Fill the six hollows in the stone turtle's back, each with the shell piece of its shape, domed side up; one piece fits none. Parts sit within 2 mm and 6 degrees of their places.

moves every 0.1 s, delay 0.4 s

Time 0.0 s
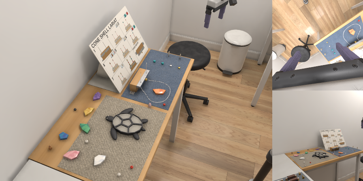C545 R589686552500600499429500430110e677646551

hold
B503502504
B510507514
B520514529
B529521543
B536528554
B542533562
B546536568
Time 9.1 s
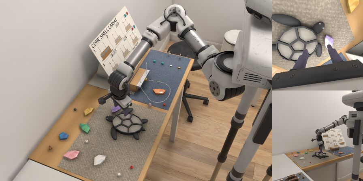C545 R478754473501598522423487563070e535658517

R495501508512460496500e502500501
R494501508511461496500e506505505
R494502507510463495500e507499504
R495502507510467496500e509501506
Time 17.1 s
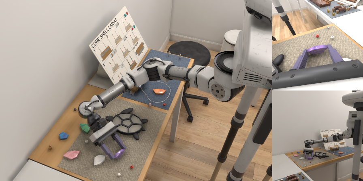C545 R478760415561549438436485425061e516714500

R500496500
R500494500
R500493500502501503500
R501493500506502507500
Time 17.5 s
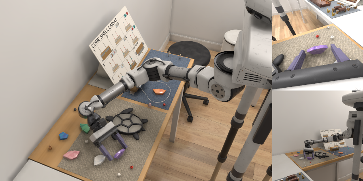C545 R478760415561549438436485425080e516714500

R501496500510502512500
R501499499515503517500
R501501498518505522500
R501501498520505525500
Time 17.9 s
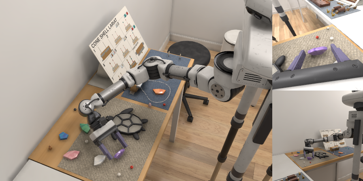C545 R478757415558554439435485425080e517711502

R501502499521505525500
R500502499521505525500
R500501498521505525500
R501501498522505526500
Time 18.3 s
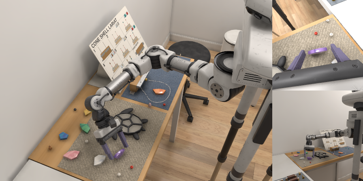C545 R479757414534582454436485425080e518697508

R501502499522505526500
R500502499521505525500
R499501499521506525500
R499501499521506526500e469489448
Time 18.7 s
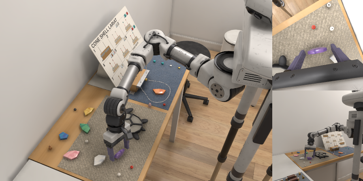C545 R480758414493599487436485424080e514677504

R500502499520505525500
R500502499519505523500
R499502499516504519500
R500502499512503514500
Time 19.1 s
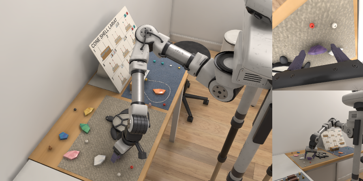C545 R479759414461591515436485425080e502666486

R500502501507502508500
R500501501503501503500
R501500500501501501500
R501500500
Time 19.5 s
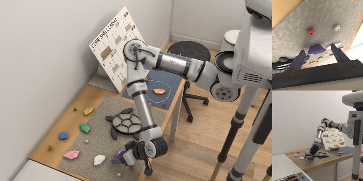C545 R479760414439571537436485424080e493669465

hold
hold
R499501502500500500494
R498501504500499499500
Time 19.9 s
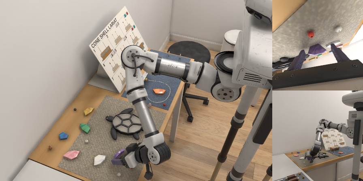C545 R479760414438567540436485425080e492670462

R498500505
R499500505
hold
hold
hold
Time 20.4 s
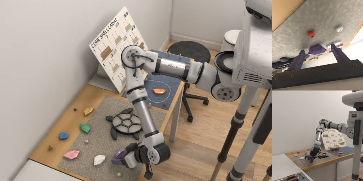C545 R479760415438568539436485424074e493669463

R500500500500500500460
R500500500500500500460
R500500500500500500460
R500500500500500500490
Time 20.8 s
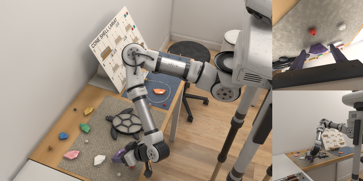C545 R479760416438568539436485424067e493669464

R500498500500500500490
R500494500500500500490
R500491500
R500490500499500499500
R500492500497500495500
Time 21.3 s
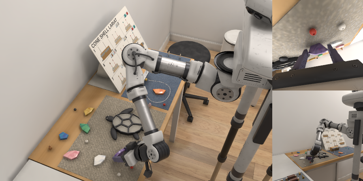C545 R479760416438568539436485424061e493669464

R500496500494499490500
R500499501489499484500
R500499501484498478500
R500498501481498475500e527502556
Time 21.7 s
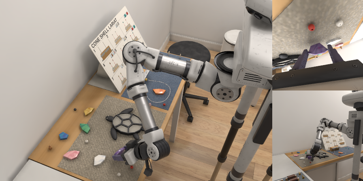C545 R479757416439569538436485424061e495666467

R500498501480498473500
R500499500480497472500
R500499500479497471500
R500498500479498471500e516536528
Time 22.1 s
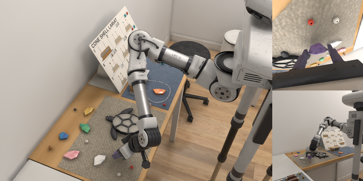C545 R479756416464591519434489426061e503664486

R499498501479498472500
R500499501479498472500
R500500501480498473500
R500502500483498476500
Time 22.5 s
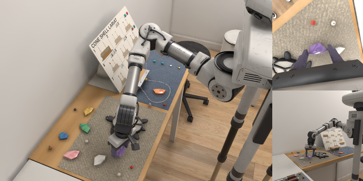C545 R479755416499600493433494426061e512674502

R500507500486498481500
R500511500491498488500
R500515500496499494500
R500514500499500498500
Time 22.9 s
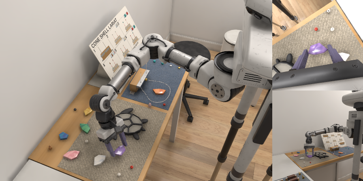C545 R479754416537586464433498426061e514692504

R500510500
R500505500500500500500
R500502500
hold
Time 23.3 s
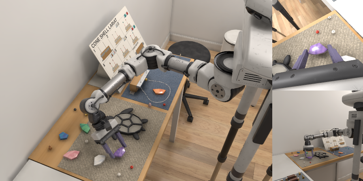C545 R478760416551574456434500424061e513700502

hold
hold
R500501500
R500502500
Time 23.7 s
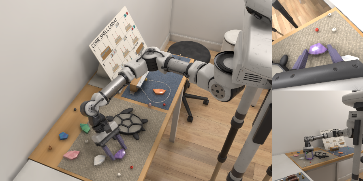C545 R478761416551574456434500424061e513701502

R500503500
R500502500
R500502500
hold
R500501500
R500501500
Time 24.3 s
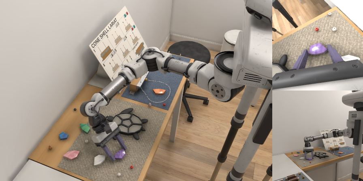C545 R479762416551574456434500424061e513701502

hold
R500500500
hold
hold
hold
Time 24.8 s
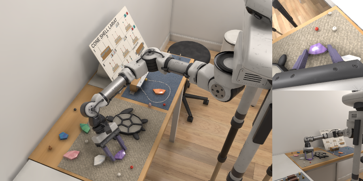C545 R479763416551574456434500424061e513702502

hold
hold
R500500500500500500515
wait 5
R500498500
R500495500
R500493500501500502500
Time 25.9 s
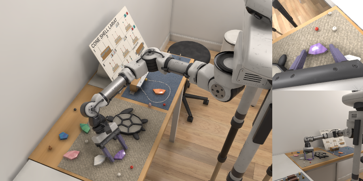C545 R479763416551574456434500424076e513702502

R500493500504500505500
R499494501509500510500
R499497501514500516500
R498499501518500522500
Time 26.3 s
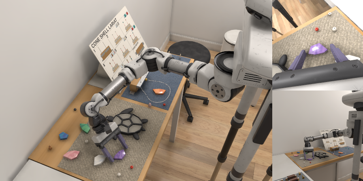C545 R479762416551574456434500425076e514701502

R498500502522500526500
R498499502521500525500
R499499501516500520500
R499500501511500513500
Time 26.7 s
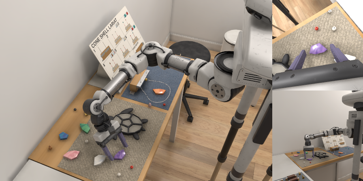C545 R478760416532591473435500424076e513688503

R499500501506500507500
hold
hold
R500502500500500500500
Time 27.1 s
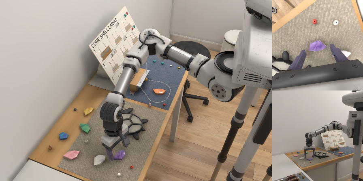C545 R478760417503600497435500424076e509673498

R500504500
R501506499
R501508499501499500500
R500508500
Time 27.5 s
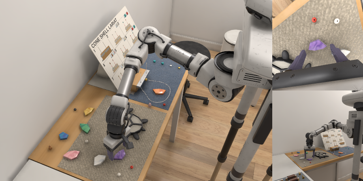C545 R478760417501600499435500424076e509672497

R500505500500500500500
R500502500
hold
hold
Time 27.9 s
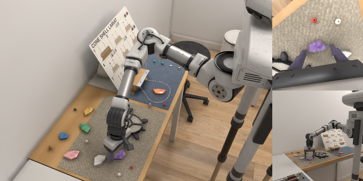C545 R478763417501600500436500424076e508674497

R500500500500500500460
R500500500500500500460
R500500500500500500460
hold
R500500500500500500460
R500500500500500500490
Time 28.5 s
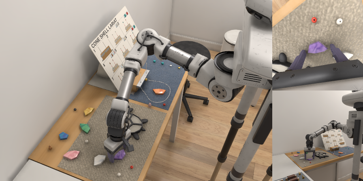C545 R478764417501600499435500424075e508674497

R500499500500500500490
R500493500500500500490
R500485501
R501475507500503500500
R502470515500506500500
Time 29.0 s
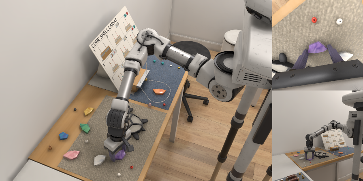C545 R478764417501600499435500424061e508674497

R502477528500512500500
R503488540500518500500
R504496551500522499500
R505499558500525499500
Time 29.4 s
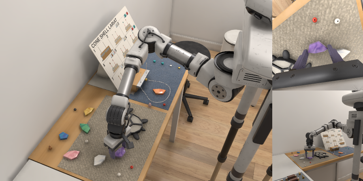C545 R478754420500600499432500427061e512668500

R505501561500527500500
R505501560501526500500
R505503554501523499500
R504505546500520500500
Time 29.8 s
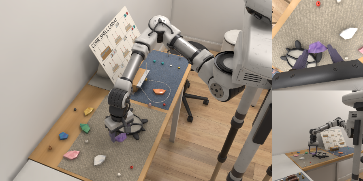C545 R480751441501600499413500451061e527665513

R503506533500515500500
R502506521501509500500
R500505509501504500500
R500504503
